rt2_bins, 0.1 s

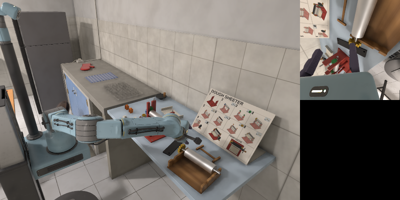R 560 -481 154, 64 5 -77, -67 -47 -58, 70. Base. Camera -29 -1004 752, 51 74 -44, 82 -57 1

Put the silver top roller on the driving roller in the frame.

0 127 118 113 141 134 114 6 128 128 128
